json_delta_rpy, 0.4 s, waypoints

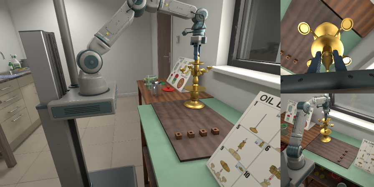R 672 74 325, 0 0 -100, 73 69 0, 28. Base. Camera 223 -772 422, 10 94 -32, 99 -13 -6

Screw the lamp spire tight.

{"arm": {"position": {"x": 0.6, "y": -1.0, "z": 0.3}, "rotation": {"roll": -0.2, "pitch": 0.0, "yaw": -53.6}, "grip": 0.01}, "base": {"forward": -0.1, "left": 0.0, "turn_left": 0.0}}
